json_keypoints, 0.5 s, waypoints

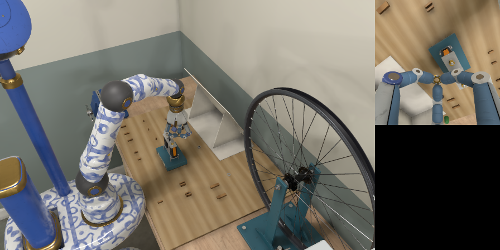R 458 161 168, 0 -1 -100, -48 88 -1, 15, tips 0 -16 132, 13 7 132, -13 8 132. Base. Camera 87 -810 1140, 29 69 -66, 90 -43 -4
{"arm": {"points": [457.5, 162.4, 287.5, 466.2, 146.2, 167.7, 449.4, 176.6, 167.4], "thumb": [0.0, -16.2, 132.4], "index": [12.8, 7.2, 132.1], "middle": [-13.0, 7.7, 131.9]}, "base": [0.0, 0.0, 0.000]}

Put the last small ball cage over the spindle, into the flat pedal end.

{"arm": {"points": [428.4, 198.6, 296.5, 432.7, 189.3, 176.5, 422.7, 207.0, 176.5], "thumb": [0.0, -14.4, 130.6], "index": [9.7, 4.5, 130.0], "middle": [-9.7, 6.1, 129.7]}, "base": [0.0, -0.1, 0.000]}
